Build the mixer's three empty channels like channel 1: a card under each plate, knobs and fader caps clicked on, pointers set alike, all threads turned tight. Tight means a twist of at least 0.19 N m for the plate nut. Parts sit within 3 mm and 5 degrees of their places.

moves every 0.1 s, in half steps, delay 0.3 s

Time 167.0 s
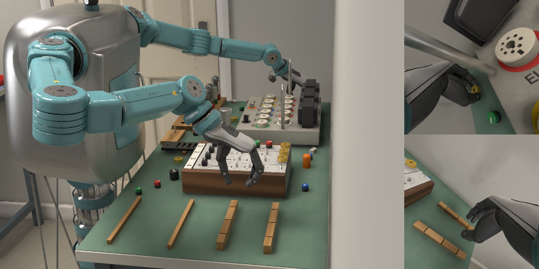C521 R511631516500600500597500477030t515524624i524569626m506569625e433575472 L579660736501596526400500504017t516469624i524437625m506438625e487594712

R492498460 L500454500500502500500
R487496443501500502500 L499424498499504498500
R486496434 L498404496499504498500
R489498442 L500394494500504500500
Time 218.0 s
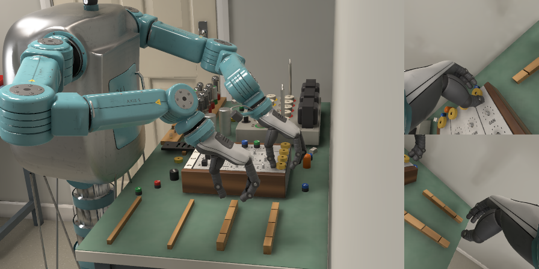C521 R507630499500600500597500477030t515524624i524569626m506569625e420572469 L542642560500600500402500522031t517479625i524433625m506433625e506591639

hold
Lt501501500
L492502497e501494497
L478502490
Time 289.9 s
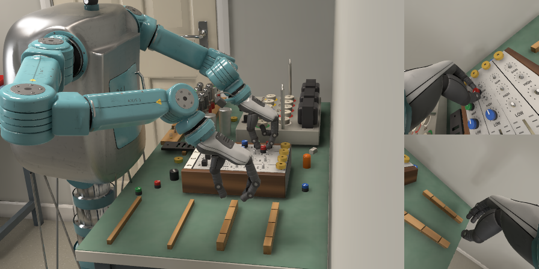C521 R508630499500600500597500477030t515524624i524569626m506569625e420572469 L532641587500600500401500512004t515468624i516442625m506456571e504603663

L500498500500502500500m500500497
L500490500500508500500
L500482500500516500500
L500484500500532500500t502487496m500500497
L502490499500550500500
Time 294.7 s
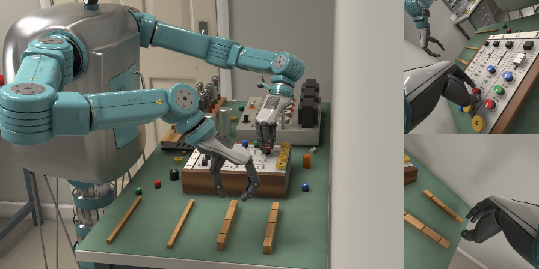C521 R508630499500600500597500477030t515524624i524569626m506569625e420572469 L534641583500600499553500585011t515472624i516436626m506456564e508593659

Lm500500502
Lm500500502
Lm500500502
L500490500m500500502
L500470500m500500502
L502464504506500498500m500500502
L506476508512500493500m500500502
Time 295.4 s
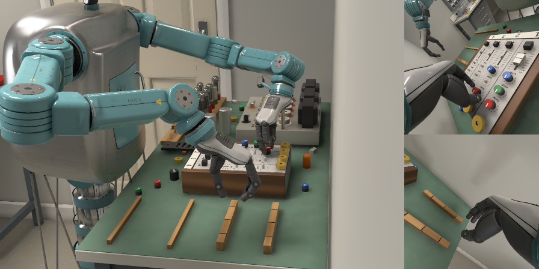C521 R508630499500600500597500477030t515524624i524569626m506569625e420572469 L534641583500600499552500585012t515472624i515434626m507457571e508593659

L509488511518500490500
L510498513521500489500e508472492
L509502511515500489500
L505506507508500494500
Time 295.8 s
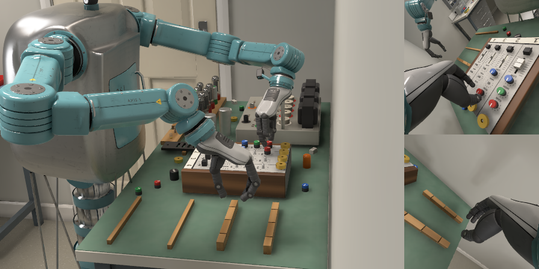C521 R508630499500600500597500477030t515524624i524569626m506569625e420572469 L535635584503600504552496585012t515472624i515434626m507457573e509589659

L501508502
L499508498
L499510498
L500510500
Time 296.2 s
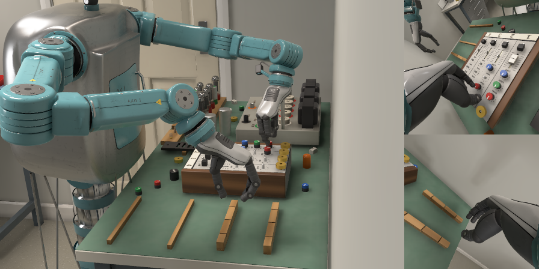C521 R508630499500600500597500477030t515524624i524569626m506569625e420572469 L536635587509599514552483584012t515472624i515434626m507457574e511585658

L500512500
L500514500
L501520502
L502524504i499496501
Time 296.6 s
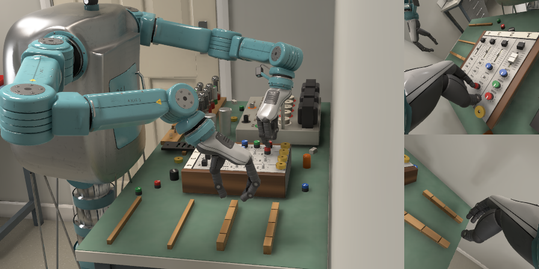C521 R508630499500600500597500477030t515524624i524569626m506569625e420572469 L536637586509598515552483584011t515472624i515435625m507457574e510586658

L502528504
L504532505i499492502
L505532507i498490502
Li498488503
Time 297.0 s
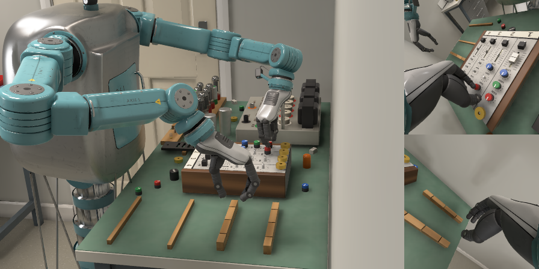C521 R507630499500600500597500477030t515524624i524569626m506569625e420572469 L536638586509599514552484584009t515472624i516440624m507457574e510587657

L505522511i497486504
L505506511i497484504
L506494508i497484504
L503484503i498485502
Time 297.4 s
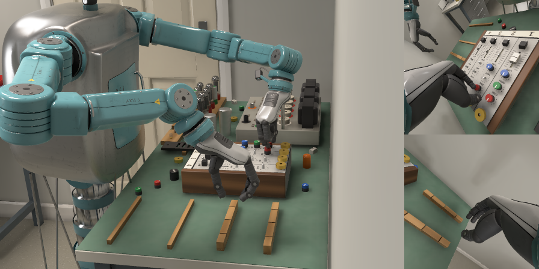C521 R507630499500600500597500477030t515524624i524569626m506569625e420572469 L536638585509599513552484584008t515472624i516442622m507457574e510587657

L500476500i499490501
L499474498i501501500
L500484500i501508499
L500494500i501509499
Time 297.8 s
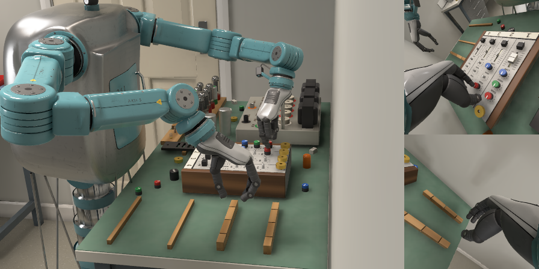C521 R508630499500600500597501477030t515524624i524569626m506569625e420572469 L537636587509599515552483584015t515472624i514427627m507457574e510586658

hold
Li500503499
hold
L499492509t500502500i500499500
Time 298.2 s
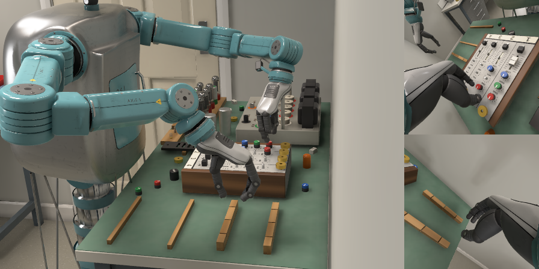C521 R508630499500600500597500477030t515524624i524569626m506569625e420572469 L536633586509598515552483584013t515472624i515431626m507457574e511585658

L499480524500496500500
L498472548498482501500
L497474575496462502500e492494601
L495480597496446502500e481494627
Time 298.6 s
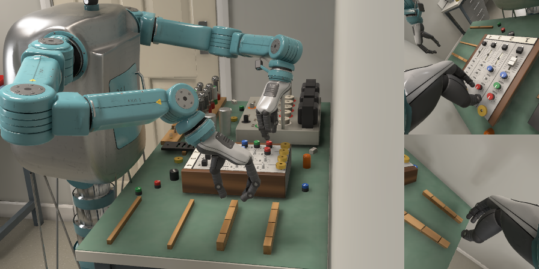C521 R508630499500600500597500477030t515524624i524569626m506569625e420572469 L536631588509598515551483584013t515473624i515433625m507457574e511584659

L493484609496438502500
L494488611496436502500
L496488610494436502500
L497488612494436502500
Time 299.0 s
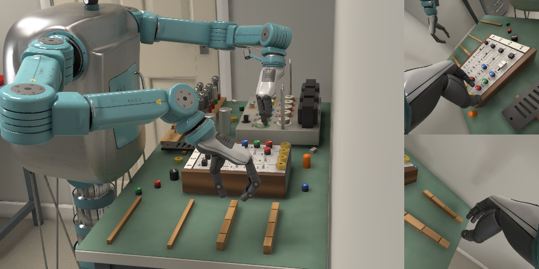C521 R508630499500600500597500477030t515524624i524569626m506569625e420572469 L535626605504599515524485596015t515474624i515432626m507457574e509583678

L499488613496434502500
L501488612497434499500
L503490611497436499500
L508490612497436499500
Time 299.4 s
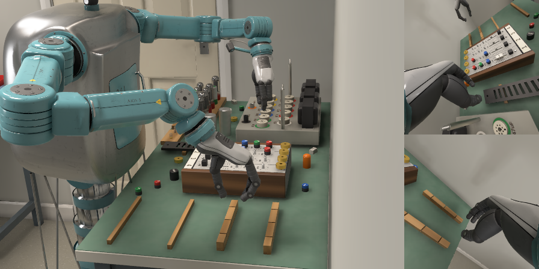C521 R508630499500600500597500477030t515524624i524569626m506569625e420572469 L535624629497599511476488596015t515474624i515432626m507457574e498582705

L510490613497436499500
L514488611497436499500
L516488610497436497500
L519488609498434496500
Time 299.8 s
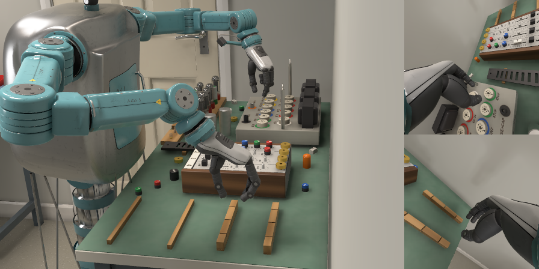C521 R508630499500600500597500477030t515524624i524569626m506569625e420572469 L536621653494600507434491575015t515474624i515432626m507457574e481577722

L524488609500434496500
L528490608501436497500
L531490606499436498500
L535488605500436496500
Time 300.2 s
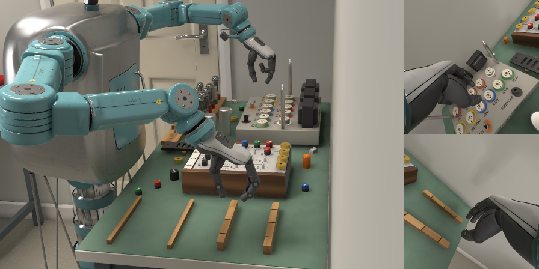C521 R508630499500600500597500477030t515524624i524569626m506569625e420572469 L540619676494600502407494535015t515474624i515432626m507457574e466570731

L539488605502436495500
L541490604502436495500
L542492602503434497500
L541504598503442497500
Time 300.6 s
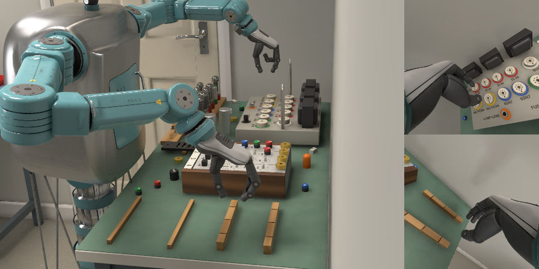C521 R508630499500600500597500477030t515524624i524569626m506569625e420572469 L547616699497600499401496488015t515474624i515432626m507457574e461568733

L540526592503456497500
L536556580502472499500e526514489
L528584562502488499500e524514490
L520598542
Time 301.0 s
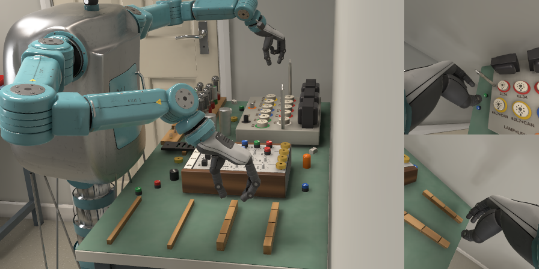C521 R508630499500600500597500477030t515524624i524569626m506569625e420572469 L556616721500600499416499446015t515474624i515432626m507457574e465570732

L512606523
L507600512
L505588507
L502570504
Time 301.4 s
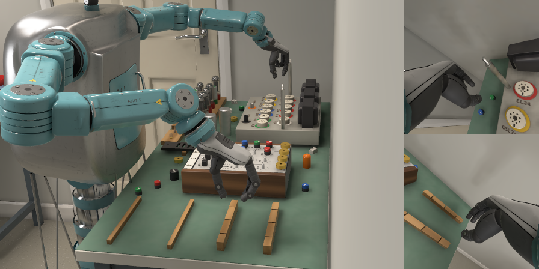C521 R508630499500600500597500477030t515524624i524569626m506569625e420573469 L561634733500600499421500439015t515474624i515432626m507457574e470573730

L500552500
L499532498
L500514500
hold
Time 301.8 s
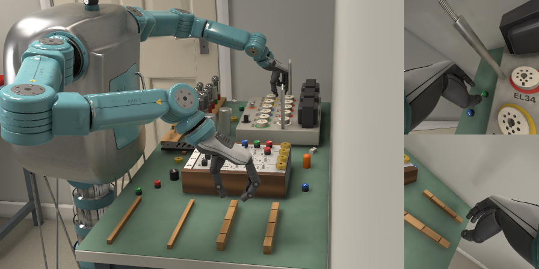C521 R508630499500600500597500477030t515524624i524569626m506569625e420573469 L562651734500600500421500439015t515474624i515432626m507457574e473579727

hold
hold
L503508497
L504518494
L504522494
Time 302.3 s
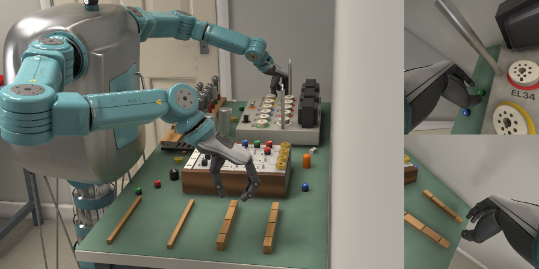C521 R508630499500600500597500477030t515524624i524569626m506569625e420572469 L562654734500600500420500439015t515474624i515432626m507457574e474580726

L501518497
L500510500
L500504500
hold
